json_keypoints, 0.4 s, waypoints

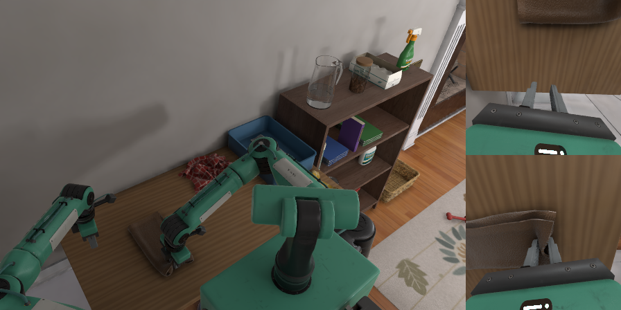R 492 35 19, 13 1 -99, -99 -1 -13, 19. L 660 232 121, 0 0 -100, -98 18 0, 28. Base. Camera -177 371 1158, 57 -49 -66, -62 -78 4
{"right": {"points": [476.3, 33.9, 137.5, 511.5, 34.9, 21.2, 472.8, 34.6, 16.0]}, "left": {"points": [659.8, 232.7, 240.8, 635.8, 236.9, 120.8, 683.3, 228.0, 120.7]}, "base": [0.0, 0.0, 0.000]}

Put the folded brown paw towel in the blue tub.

{"right": {"points": [481.7, 33.4, 135.3, 513.4, 34.4, 18.4, 480.3, 34.2, 14.2]}, "left": {"points": [659.9, 232.9, 240.8, 635.9, 236.9, 120.8, 683.4, 228.1, 120.7]}}
